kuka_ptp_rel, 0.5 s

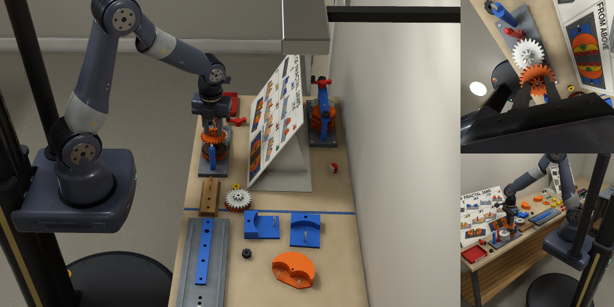R joints -32 32 99 1 49 132, 401 217 920, 0 1 -100, 98 -18 0, 30. Torso joints 505. Base. Camera 527 -1120 2022, -4 75 -67, 100 4 -2

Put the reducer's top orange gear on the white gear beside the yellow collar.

PTP_REL {A1 5.28, A2 -4.77, A3 -1.22, A4 -0.06, A5 5.98, A6 -5.69}
GRIP(20.4)
